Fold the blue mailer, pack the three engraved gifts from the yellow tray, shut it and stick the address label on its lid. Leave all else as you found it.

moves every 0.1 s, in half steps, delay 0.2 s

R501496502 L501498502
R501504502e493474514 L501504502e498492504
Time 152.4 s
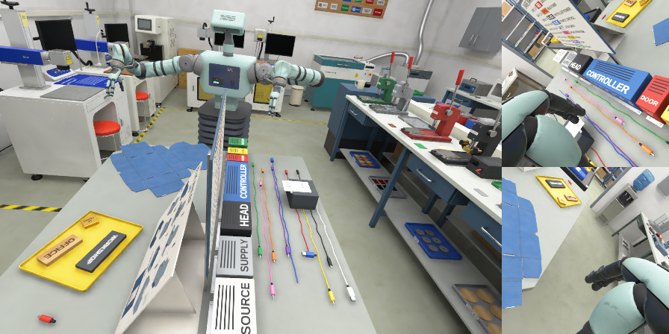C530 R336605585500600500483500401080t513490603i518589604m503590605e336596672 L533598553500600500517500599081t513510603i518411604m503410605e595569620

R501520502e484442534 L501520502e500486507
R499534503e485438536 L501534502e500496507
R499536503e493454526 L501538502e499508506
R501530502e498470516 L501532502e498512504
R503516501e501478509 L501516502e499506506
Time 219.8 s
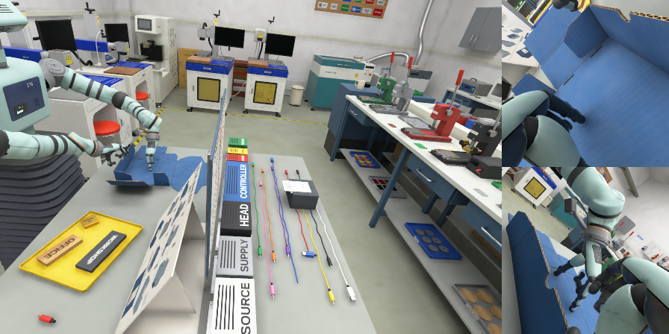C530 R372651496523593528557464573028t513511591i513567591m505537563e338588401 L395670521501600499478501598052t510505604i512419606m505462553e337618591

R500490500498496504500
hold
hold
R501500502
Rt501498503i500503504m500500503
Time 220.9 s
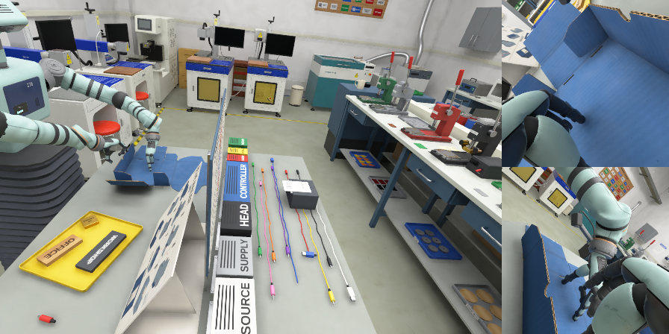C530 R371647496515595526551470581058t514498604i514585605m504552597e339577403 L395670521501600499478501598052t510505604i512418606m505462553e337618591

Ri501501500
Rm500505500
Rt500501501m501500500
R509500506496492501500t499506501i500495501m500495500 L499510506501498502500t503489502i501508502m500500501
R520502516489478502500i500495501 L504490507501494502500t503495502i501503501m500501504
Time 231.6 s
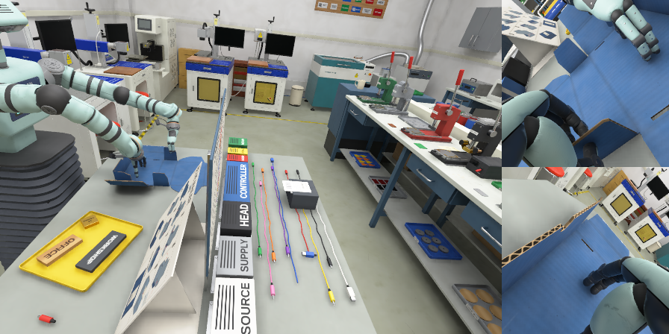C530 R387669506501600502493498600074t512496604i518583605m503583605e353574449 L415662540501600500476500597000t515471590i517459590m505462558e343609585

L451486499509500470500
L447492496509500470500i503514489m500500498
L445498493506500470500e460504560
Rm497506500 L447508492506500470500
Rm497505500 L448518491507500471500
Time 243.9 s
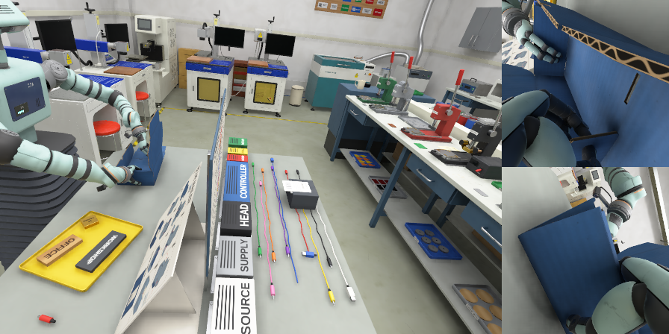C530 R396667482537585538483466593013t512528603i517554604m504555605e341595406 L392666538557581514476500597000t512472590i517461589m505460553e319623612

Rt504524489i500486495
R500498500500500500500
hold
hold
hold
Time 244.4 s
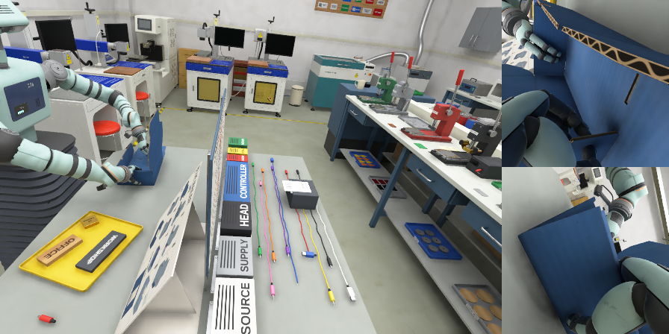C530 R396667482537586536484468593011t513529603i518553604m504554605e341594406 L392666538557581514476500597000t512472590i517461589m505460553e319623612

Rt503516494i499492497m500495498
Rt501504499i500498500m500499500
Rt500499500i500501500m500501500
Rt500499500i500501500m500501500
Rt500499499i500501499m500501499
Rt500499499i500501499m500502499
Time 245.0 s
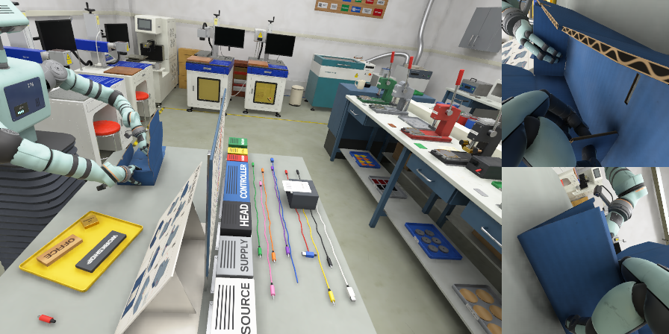C530 R396667482537585537483467593016t513527603i518555605m504556605e341594406 L392666538557581514476500597000t512472590i517461589m505460553e319623612

Rt500493500i500505500m500506499
Rt500490501i500507501m500506500
Ri500507501m500506501
Rt500496501i499505500m500502500
Ri499503500
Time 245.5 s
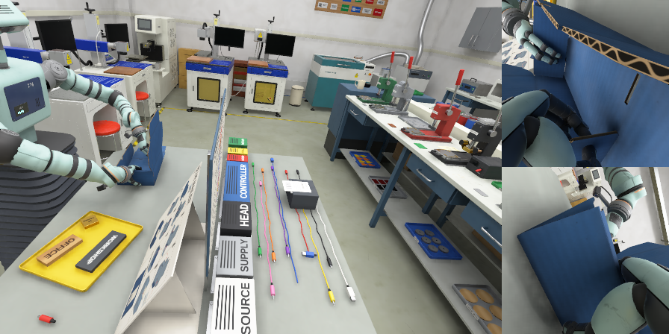C530 R396667482537585537483467593031t513519603i518563605m503563605e341595406 L392666538557581514476500597000t512472590i517461589m505460553e319623612

Rm500499500
Rm500498500
hold
Ri500499500m500497500
Ri500498500
R498498501m500497500
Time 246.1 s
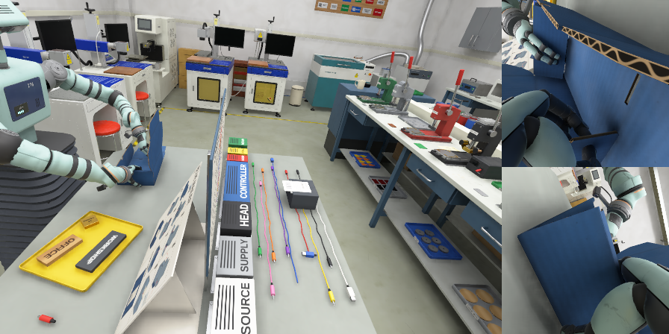C530 R396667482537585538483466593036t512517604i517567605m503565605e341595406 L392666537557581514476500597000t512472590i517461589m505460553e319623612

R499498506492502498500i501498500m500497500
R498496511478508500500
R497496514471512500500i500498500
R498496516468514499500i500497500
R498498516468514499500
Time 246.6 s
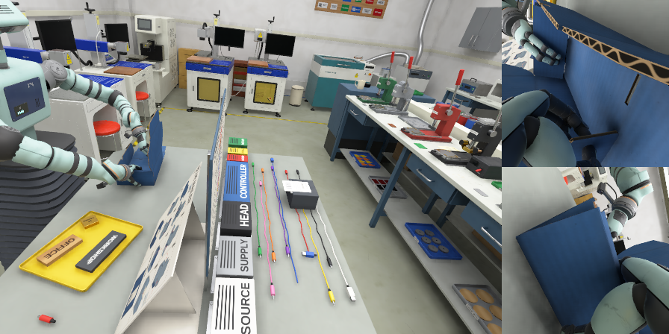C530 R396667483538587530485473595034t512517604i518565605m503563606e343591408 L392666537557581514476500597000t512472590i517461589m505460553e319623612

R500500512468514499500
R501502509468514499500
R501502509472512497500m500501500
R503500508483508499500
R500498507
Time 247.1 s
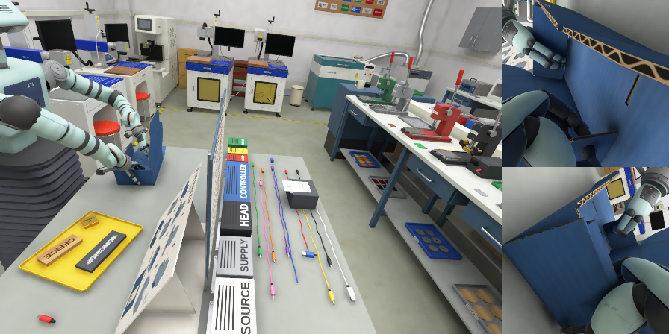C530 R396668485541591499498502600033t512516604i518562605m503562605e349574423 L392666537557581514476500597000t512472590i517461589m505460553e319623612

hold
Rt501502501
R499500506t501503500i500498500m500498499
Rt501515497i499490498m500494498
R499500503t502526492i499483495m500491497
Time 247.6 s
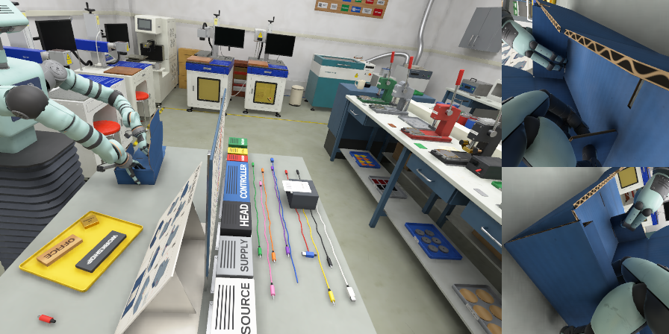C530 R396668484541591492501508600034t512515604i518563605m503563606e350570428 L392666537557581515476500597000t513472590i517461589m505460553e319623612

R498498501t503528490i499481494m500490497 Lt507480489
Rt502519493i500485495
R498498504t502519493i500488497m500493499
Rt502519493m500494500
R497498507503498501500t502520492i499490497m500494500
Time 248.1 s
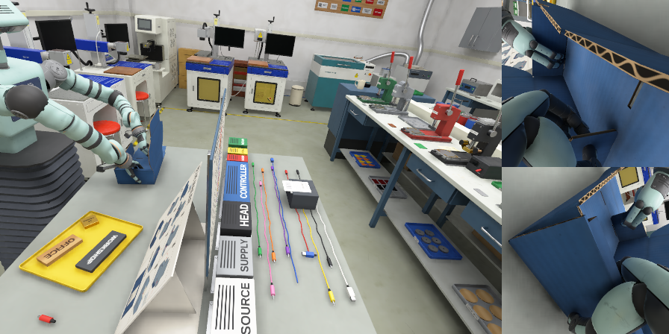C530 R396668483541591491502509600007t513530601i517548602m503553602e350569428 L392666537557581515476500597000t513472590i517461589m505460553e319623612

R496498505506496501500t502522490i499488495m500494498
R498498504507496500500t502524489i499487495m501493498
R498498504507496500500
R498496504508496502500m501493497
R498496504510496501500i501487494m500493497
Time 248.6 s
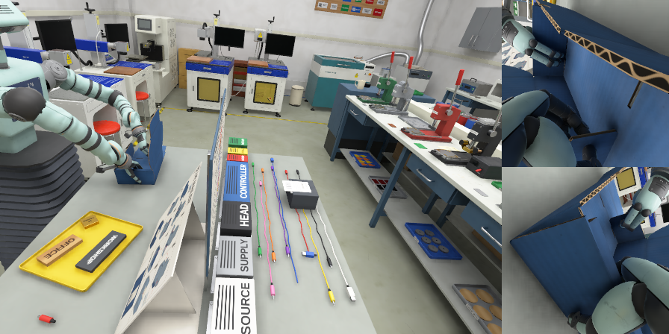C530 R396668483541591494500506600004t513531602i516547603m503549603e350571425 L392666538557581514476500597000t513472590i517461589m505460553e319623612

R499498503509496499500
R499498503507496500500
R497496502508496502500
R497498502508496502500m500492496
R498498501507496500500
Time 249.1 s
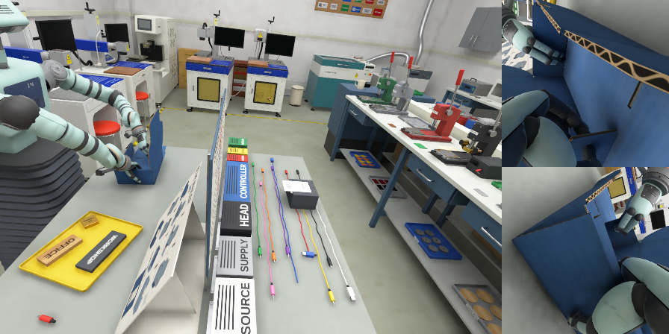C530 R396667483541591502497499600004t512531603i517547604m504549604e348575420 L392666538557581514476500597000t513472590i517461589m505460553e319623612

R498496501509496499500
R498496501510496501500
R500498500508496502500t502520491i500489495
R500498500507496500500t502523490i500488495m501491495
R498496501507496500500t502518492i499490496m501492495
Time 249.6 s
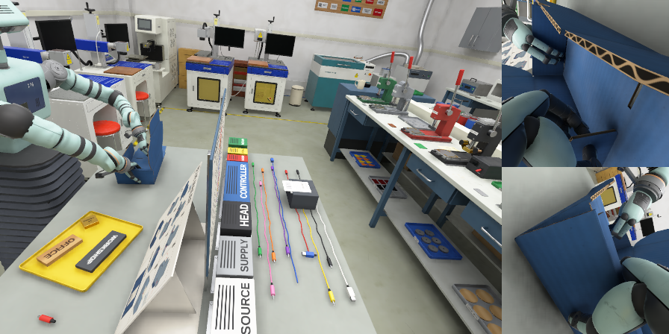C530 R396667483540591510494492599004t512531603i517547604m503549604e346580415 L392666538557581514476500597000t513472590i517461589m505460553e319623612

R497498499509496499500t501514495i499493497m501493496
R499498498509498499500t501517493i498491496m500492495
R499496498507498500500t502520491i499489495m500491495
R499496498507496500500t502521491i499488495
R499498498509496499500t501514495i500492497m500493496
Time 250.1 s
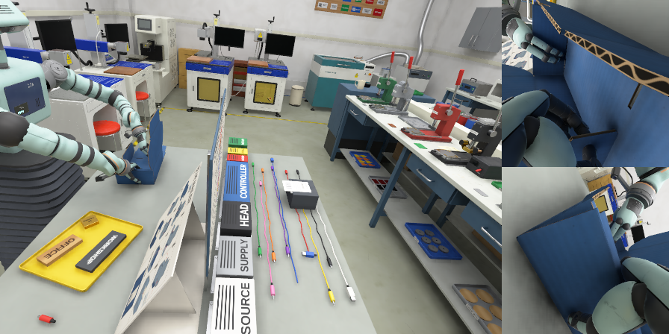C530 R396667483540590517491485598004t512531603i518547604m504549604e345584411 L392666538557581514476500597000t513472590i517461589m505460553e319624612

R499496498510496501500t501515494m501492495
R499496498510496501500t501514495
R499498498509496499500t501515494
R498498497509496499500t501514495
R498496497509496499500t501516493i500491496m500491494
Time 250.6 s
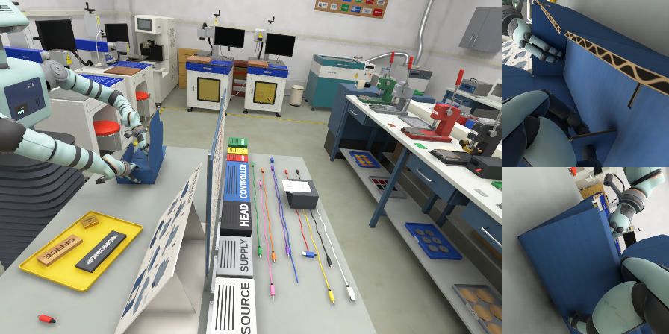C530 R396667483538589525488478597004t512531603i518548604m504549604e343588409 L392666538557581514476500597000t513472590i517461589m505460553e319623612

Rt502519492i499489495m500490494
Rt502522489i499487494m499489493
hold
Rm500489493
R502496499499500496500t502522490
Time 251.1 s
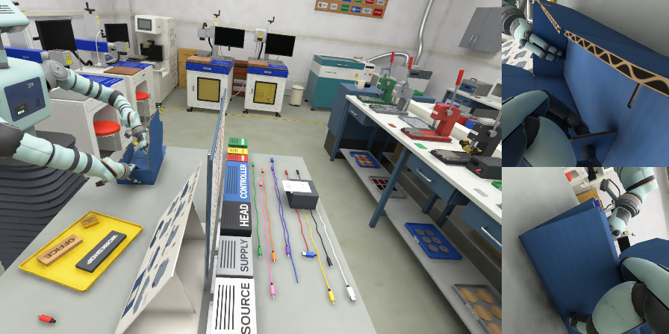C530 R395667483538588529486474596004t512531603i517547604m504549603e342590407 L392666538557581514476500597000t513472590i517461589m505460553e319623612

R502494499490506485500
R503494501482510476500
R504496502481512472500t501518492i499489495
R505494504482514469500t500514494i499489495
R505496504481514467500t500517493i499488495
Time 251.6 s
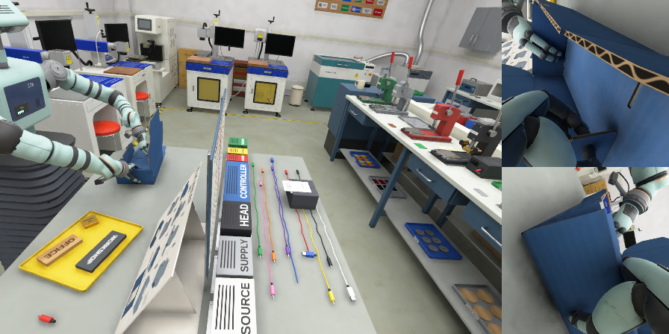C530 R396667483546586520489483598004t513533603i518549605m505550604e342588407 L392666538557581514476500597000t513472590i517461589m505460553e319623612

R504496502483512470500t500521491i499487495m500487493
R501496502491508479500t500522490i499488495
Rt500524489i499487495m499486493
R501496497t501525488m497487492
hold
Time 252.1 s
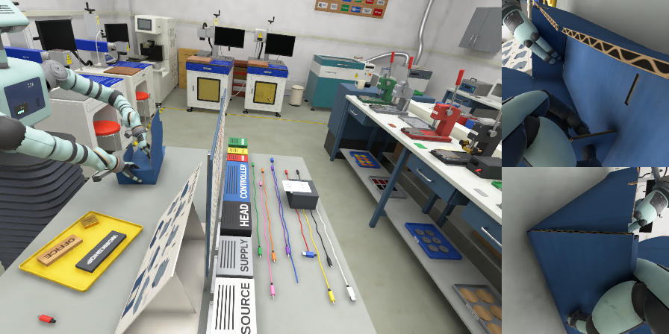C530 R397666483566575501498500600004t514531604i517547604m507548603e343586409 L392666538557581514476500597000t513472590i517461589m505460553e319623612

hold
R501498497
R500500500501498497500t499521491i500491496m496488493 L500510500t508482491i502509495
R499504506501496497500t499516494i500494498m496491496 L500504500t508485493i501506497
R498506508501494497500t498513495i500496498m497493497 L500500500t507488494i501505498
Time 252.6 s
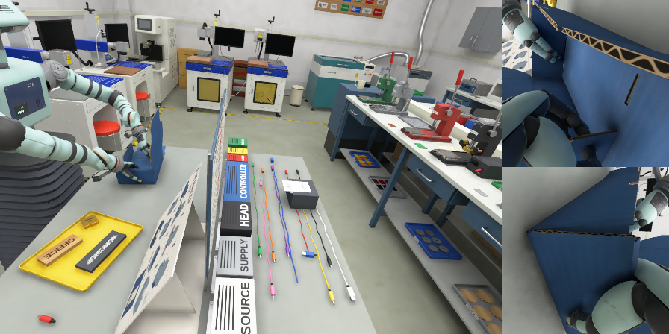C530 R397666483566575501498501600004t514530604i517546604m508547603e343586408 L392666538557581514476500597000t513472590i517461589m505460553e319623612

R498508508t498511496i500498499m500496499 Lt506489495i501503498
R497510507t498510497m500497499 Lt504490496i501502499
R498514504t499509497i500499500m500498500 Lt503491497i500502499
R498516504 L498502501t503492497
R498518504t502510497i500498499m500500501
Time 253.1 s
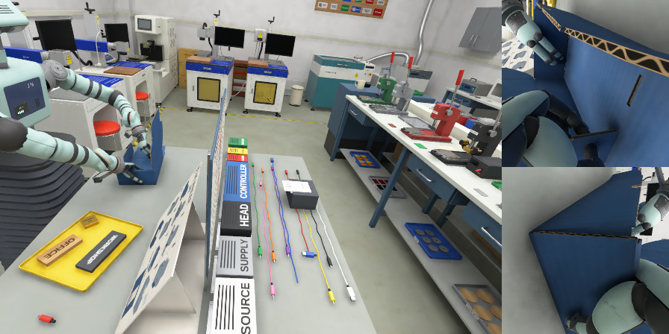C530 R397667484565576503495501600005t512528604i518546604m503547603e344587409 L392666538557581515476499597000t515473590i517461590m505460553e320623612

R499518503 Li500501499
R499518503t502509497
Lt503493497
Rt502509498i500499500
hold
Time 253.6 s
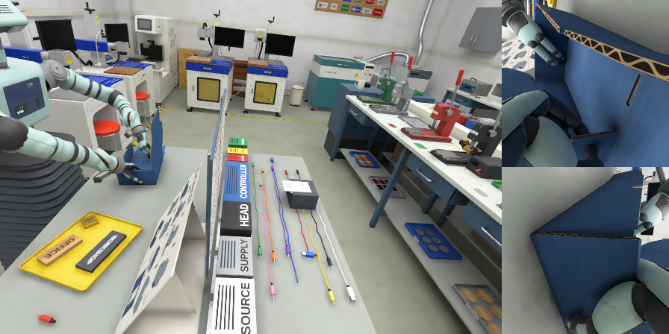C530 R397668484565576502495501600006t511528604i518546604m503547604e344587410 L392666538557581514476500597000t514473591i517461590m505460554e320623612

hold
hold
hold
hold
hold
L500498500500500500500
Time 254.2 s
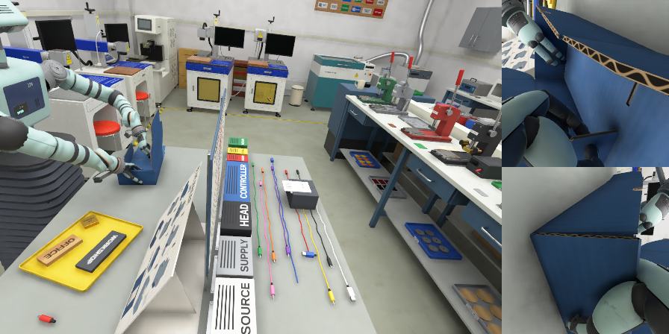C530 R397668484564576502495501600006t511528604i518546604m503547604e344587410 L392666538557581514476500597000t514473591i517461590m505460554e320623612

Rt502508498
Lt502493497
L500500500
Rt503509497 Lt502494498
Rt503517494i499494497m501497499 Lt501497499m500501500
R499514503t504525489i499488494m501494497 Lt501500500i500499500m500500501
Rt505526488i499488494 Lt500501500m500500501
R499512506 Lt501502500i500498501m500499500
R499510506 Lt500503500i499497501m500500499
Lt500504500i499495501m500501500
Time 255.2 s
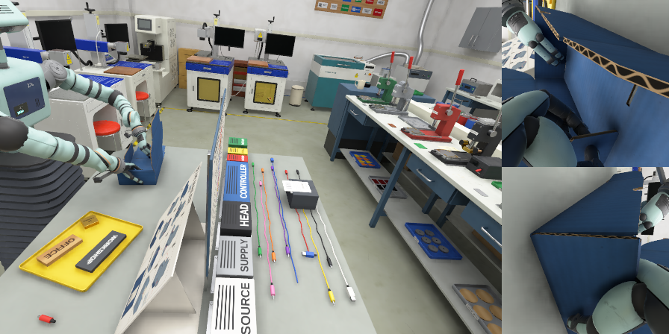C530 R397668484565576502496501600004t511529604i517545603m504547604e344587410 L392666538557581515476499597002t514474591i517460590m505460554e320623612

L488474500496496508500t499509500i498486501m500502503
R499510503 L470444498492490520500t499511500i498483500m500503505
L456434505490486528500t499514502i498481500m500501504
L448436515488486532500t499514507i498480503m500501505
L441452534483488533500t500515512i499483509m500501504
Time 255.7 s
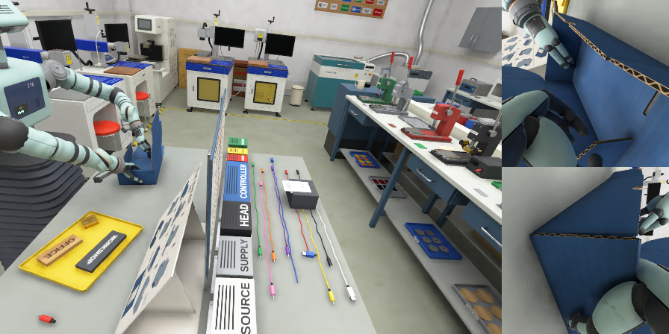C530 R397668484565576502495501600004t511529604i516545603m504547604e344587410 L387659537548586514471501596019t513485591i515445591m506462557e320620614

L435468550482490531500t501510511
L423482553483490525500t500504505i500494505
L411496551486488519500t499500499i500497502
L408514542491492508500t497498496
L413530531499496498500t498499497
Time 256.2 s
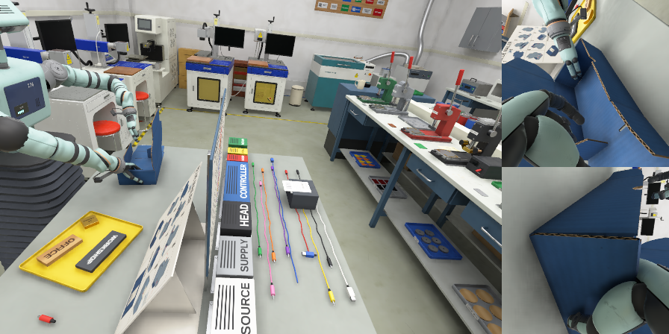C530 R397668484565576502495501600004t511529604i516545603m504547604e344587410 L365650550522597503459506591044t513500603i513424600m506464562e307605630

L439550523509504492500t501499498
L474568519516514487500
L504566514517516489500t501500500
L519556511512512492500
L534534511507506496500
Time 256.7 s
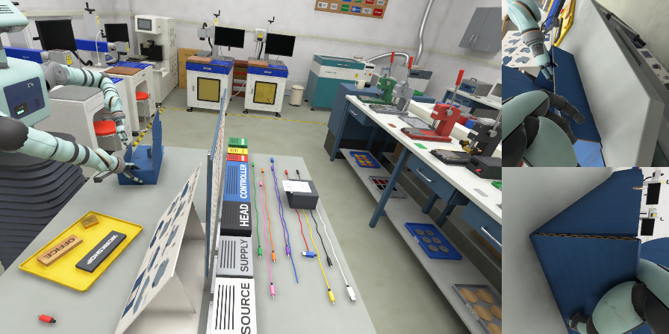C530 R397668484565576503495501600004t511529604i516545603m504547604e344587410 L353663556530595508464504593043t513499600i513423601m506464562e294607635

L545508514
L547496510
L550494503m500500501
L549492494499500503500
L548492485499500506500i499500500
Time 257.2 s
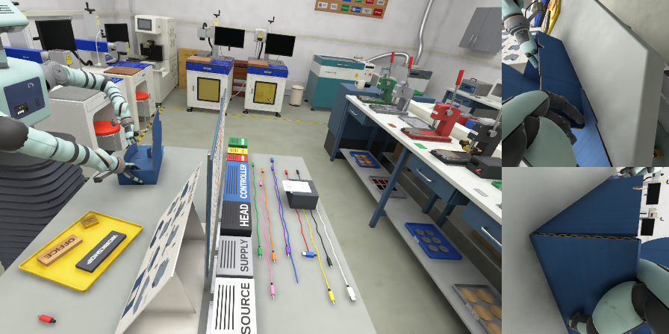C530 R397668484565576502495501600004t511530604i516545603m504547604e344587410 L365668559533594511468500595043t513499600i513423601m506464562e300610632

L548490478497500509500
L542490470494498516500
L535490462493498522500
L526490456492500524500i499499499
L516490451491500523500
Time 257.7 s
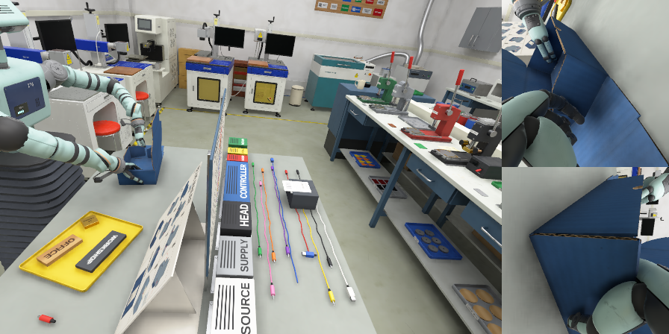C530 R397668484565576502495501600004t511530604i516545603m504547604e344587410 L377667552520598507467500594043t513499600i513423601m505464563e314611624

L505494449492500520500
L494498451492500517500i500498500
L484500453494500513500
L474504457497500509500
L469506463i501500500
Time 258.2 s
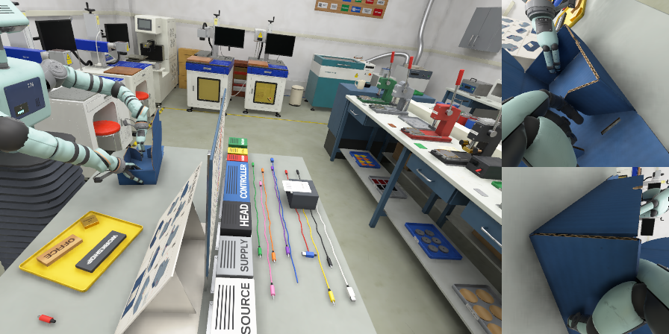C530 R397668484565576502495501600004t511530604i516545603m504547604e344587410 L377666540503600500467501595044t513499600i512422600m505464563e322612617

L474504474
hold
hold
L513478513500496500500t500499499i500502499
L525454527499492498500t500494493i500506495
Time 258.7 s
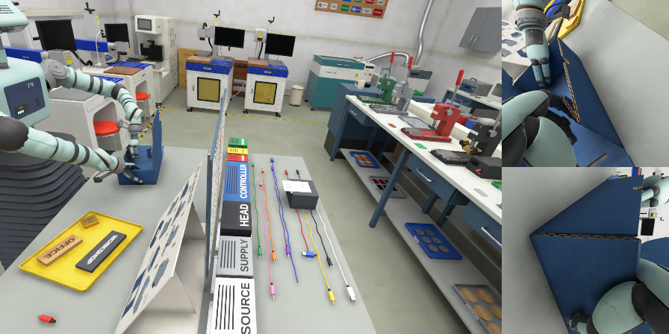C530 R397668484565576502495501600004t511530604i516545603m504547604e344587410 L371667533500600499467501594044t513499600i513422600m505464563e324614614

L529438529495488496500t500490490i500506494
L531430530489484495500t500496494i500504494
L530448550488484496500t500498496i500504495
L529472577489486495500t500500499i500500501
L524496594489490495500t500494498i500504500m500500499
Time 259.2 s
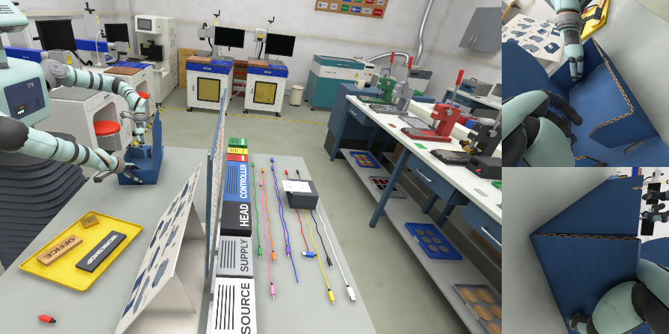C530 R397668484565576502495501600004t511530604i516545603m504547604e344587410 L379653540503600494458507590033t513491592i513429594m505464563e323607619

L515518600491496494500t500498499i500502499
L504538598491498494500t500497500i500504498
L495554587492498496500t500492499i501508496m500500498
L492566560493500497500t500500499i500501499m500500501
L494570535495500496500t500502500i500498500m500500501
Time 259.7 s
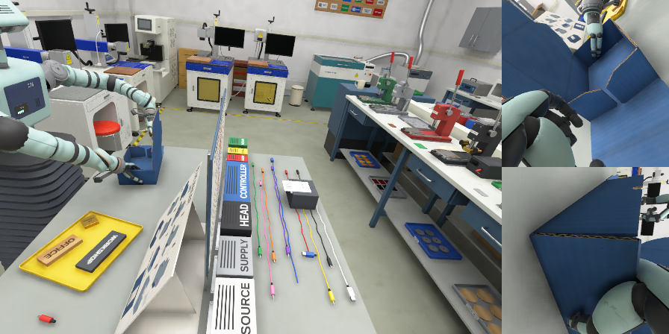C530 R397668484565576502495501600004t511530604i516545603m504547604e344587410 L383659568509598484452518586025t513487591i513435592m506464562e307609629

L499558510t500505500
L500540493
L501520483
L503504479
L502502482496500498500
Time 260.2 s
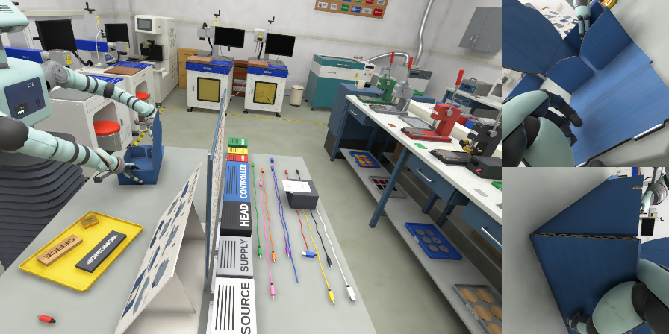C530 R397668484565576502495501600004t511530604i516545603m504547604e344587410 L383672571511598482453521586028t512489590i513433591m505464562e304617627

L502498489489500495500
L500494493488500493500t502500500
L499488496491500497500t502499500
L499490506497500499500
L497496514504500502500
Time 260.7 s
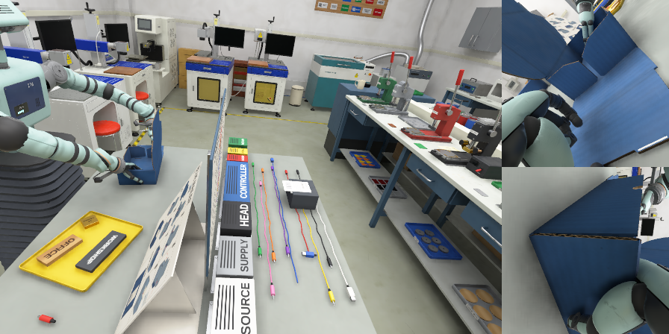C530 R397668484565576503495501600004t511529604i516545603m504547604e344587410 L383671569514596477454527584030t512490591i513433591m505464562e303619626

L497506509508500504500
L499514503511500505500
L503510493508500504500
L501508487t499500500
L502506484
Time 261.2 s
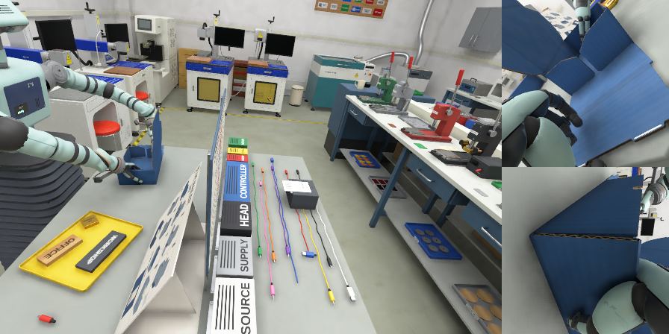C530 R397668484565576503495501600004t511530604i516545603m504547604e344587410 L383672571511598482453521586028t514489590i513433591m505464562e304618627

L502506484497500499500
L501500490486500493500
L500494493475500488500t501500500
L498490494471500485500
L498488494470500484500
